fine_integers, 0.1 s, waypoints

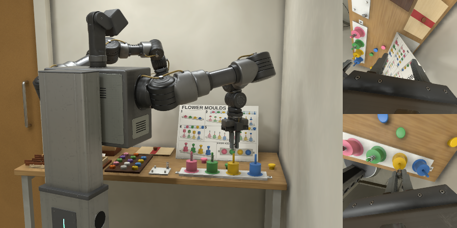R 502 -390 141, 0 1 -100, 70 -71 0, 14. L 658 3 301, 11 -22 -97, 88 47 -1, 63. Base. Camera -1122 -854 574, 89 42 -17, 43 -90 -1
50203,-39029,14085,-29016,-11907,-86,1366,65769,327,30143,15023,25086,-1993,6306,0,0,0

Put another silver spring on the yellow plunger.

50198,-38960,14161,-29109,-11864,-25,968,65708,297,30189,15032,25024,-1795,6306,-1,0,-4
